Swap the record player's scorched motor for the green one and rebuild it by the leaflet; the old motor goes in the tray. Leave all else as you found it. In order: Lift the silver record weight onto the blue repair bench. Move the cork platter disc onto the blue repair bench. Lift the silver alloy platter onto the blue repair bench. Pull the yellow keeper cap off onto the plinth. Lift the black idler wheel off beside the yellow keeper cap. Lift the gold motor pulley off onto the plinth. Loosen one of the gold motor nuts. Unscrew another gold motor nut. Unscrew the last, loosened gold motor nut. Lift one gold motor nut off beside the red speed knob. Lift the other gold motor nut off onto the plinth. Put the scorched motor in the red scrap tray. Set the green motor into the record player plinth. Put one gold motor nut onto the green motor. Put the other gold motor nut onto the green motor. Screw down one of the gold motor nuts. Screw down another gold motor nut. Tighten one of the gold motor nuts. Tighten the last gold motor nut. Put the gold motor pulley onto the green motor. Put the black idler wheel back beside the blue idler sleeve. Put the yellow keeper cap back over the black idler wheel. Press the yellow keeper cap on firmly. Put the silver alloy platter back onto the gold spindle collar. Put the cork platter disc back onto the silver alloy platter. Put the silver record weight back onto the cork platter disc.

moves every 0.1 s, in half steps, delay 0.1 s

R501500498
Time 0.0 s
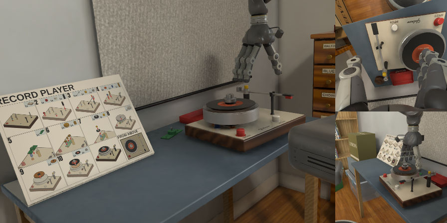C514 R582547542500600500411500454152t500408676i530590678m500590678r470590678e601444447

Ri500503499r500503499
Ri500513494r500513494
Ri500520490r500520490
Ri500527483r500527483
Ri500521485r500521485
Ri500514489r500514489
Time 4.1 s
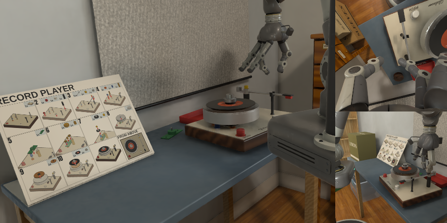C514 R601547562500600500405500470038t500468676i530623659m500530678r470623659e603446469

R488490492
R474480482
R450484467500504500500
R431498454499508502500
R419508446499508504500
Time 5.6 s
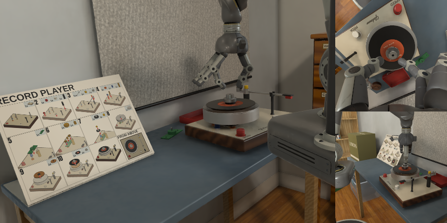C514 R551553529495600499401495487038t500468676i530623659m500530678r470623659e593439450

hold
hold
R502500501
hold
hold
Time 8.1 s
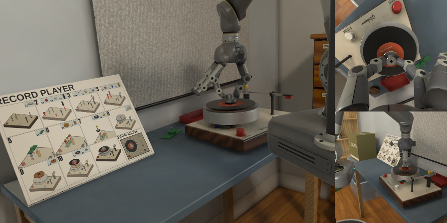C514 R551560529495600499401494487026t500475676i530622659m500524678r470622659e592440453

R498502499t500516494i500496504m500474490r500496504
Rt500519492i500493505m500472488r500493505
Rt500520492i500493505m500472488r500493505
Ri500492506r500492506
Rt500519493i500492505r500492505
Ri500493505r500493505
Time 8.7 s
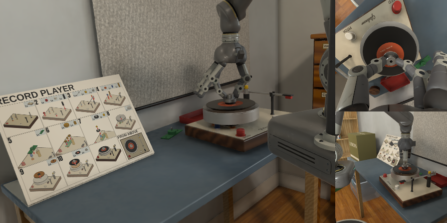C514 R551560529495600499401495487022t500477675i530611668m500521678r470611668e592440453

hold
Ri500496502r500496502
Ri500501499r500501499
R500498500i500501499r500501499
R500482500i500498501r500498501
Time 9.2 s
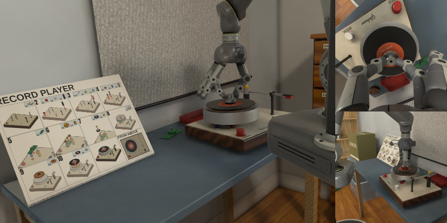C514 R551560529495600499401495487022t500477675i530605672m500521678r470605672e592440453

R500464500
R499446497
R497444490i500497501r500497502
R488468468500502500500
R476500443500504500500i500497501r500498501
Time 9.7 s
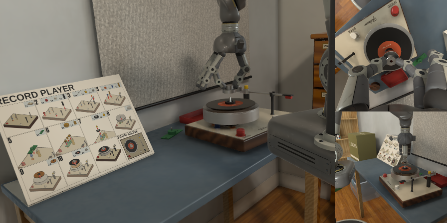C514 R550549527494600500401494487022t500477675i530601674m500522678r470602674e593438446

R468522423500504500500i500495502r500500499
R464534415500504500500
R462538410500506500500i500496502r500498500
R462538410498506499500r500495502
R464536411498504499500
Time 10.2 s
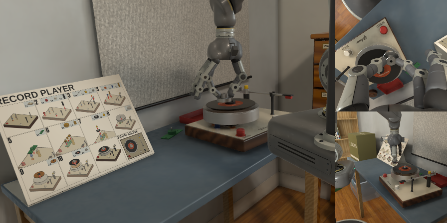C514 R540557505494600500400494492022t500477675i530595676m500522678r470599674e593436436

R464536411500504500500
R464536411499506502500
R464536411499506502500
R464538411500504500500
R462538410498504499500
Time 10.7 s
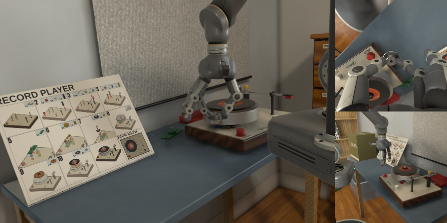C514 R530568480495600501400495497022t500477675i530595676m500522678r470596676e592436432

R462538410497506501500
R464536411499506502500
R464536411499504502500
R464536415499504502500
R468534427497504501500
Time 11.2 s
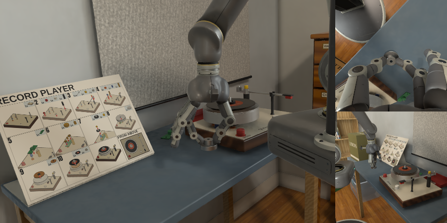C514 R519578456495600501400495502022t500477675i530595676m500522678r470596676e585437435

R476532443497504501500
R487534466
R496534486
R499520497
hold
